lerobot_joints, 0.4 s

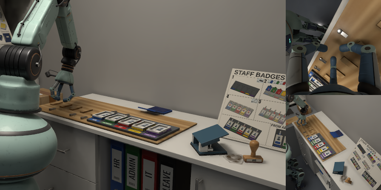R joints -28 36 103 7 54 22, 330 235 62, -37 -2 -93, 93 3 -37, 34, tips 0 -25 132, 22 13 133, -21 12 133. Torso joints 281. Base. Camera -708 -1054 477, 78 58 -23, 60 -80 2
{"j1.pos": -28.3, "j2.pos": 35.7, "j3.pos": 103.2, "j4.pos": 7.1, "j5.pos": 54.3, "j6.pos": 21.6, "grip.pos": 24, "thumb_x.pos": 0.0, "thumb_y.pos": -24.8, "thumb_z.pos": 132.5, "index_x.pos": 21.7, "index_y.pos": 12.7, "index_z.pos": 132.7, "middle_x.pos": -21.3, "middle_y.pos": 12.4, "middle_z.pos": 132.8, "t1.pos": 281.2, "forward.pos": 0.0, "left.pos": 0.0, "turn_left.pos": 0.0}

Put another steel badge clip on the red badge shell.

{"j1.pos": -33.3, "j2.pos": 40.3, "j3.pos": 100.3, "j4.pos": 9.6, "j5.pos": 52.2, "j6.pos": 25.5, "grip.pos": 24, "thumb_x.pos": 0.0, "thumb_y.pos": -24.6, "thumb_z.pos": 132.8, "index_x.pos": 21.6, "index_y.pos": 12.2, "index_z.pos": 132.6, "middle_x.pos": -21.3, "middle_y.pos": 12.7, "middle_z.pos": 132.7, "t1.pos": 281.1, "forward.pos": 0.1, "left.pos": -0.1, "turn_left.pos": 0.0}
